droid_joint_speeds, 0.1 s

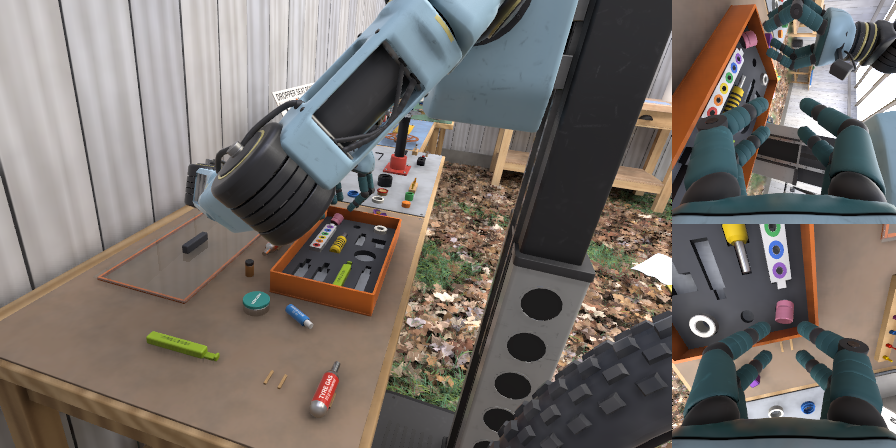R joints 78 55 -124 133 -137 61 -81, 295 -162 65, 13 8 -99, 99 -10 12, 27, tips 19 -22 131, 19 22 131, -19 22 131, -19 -22 131. L joints 32 34 -64 83 -57 77 -103, 304 8 123, -56 -79 -26, -13 -22 97, 32, tips 18 24 131, 19 -24 131, -19 -24 131, -19 24 131. Torso joints 757. Base. Camera 36 707 422, 28 -86 -42, -94 -34 8

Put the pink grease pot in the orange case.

[-0.08, 0.16, -0.03, -0.07, -0.06, -0.31, -0.05, 0.76, 0.000, 0.000, 0.000, 0.000, 0.000, 0.000, 0.000, 0.000, 0.000, 0.000, 0.000, 0.000, 0.00, 0.00, 0.00, 0.00, 0.00, 0.00, 0.00, 0.72, 0.000, 0.000, 0.000, 0.000, 0.000, 0.000, 0.000, 0.000, 0.000, 0.000, 0.000, 0.000, 0.000, 0.000, 0.000, 0.00]
